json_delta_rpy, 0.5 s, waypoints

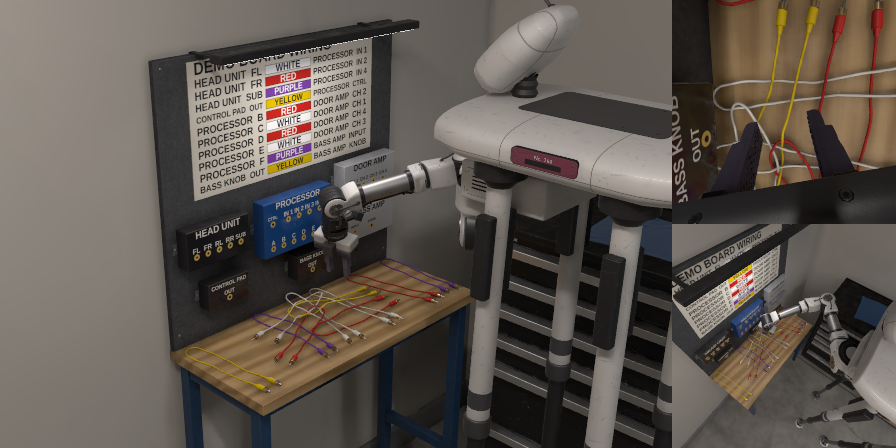R 732 -49 115, 15 -24 -96, -97 -24 -9, 41. Camera -781 1483 1117, 65 -66 -38, -71 -71 0

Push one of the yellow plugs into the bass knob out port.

{"arm": {"position": {"x": 10.1, "y": -116.0, "z": -44.4}, "rotation": {"roll": -6.7, "pitch": -9.2, "yaw": -22.1}, "grip": 0.23}}
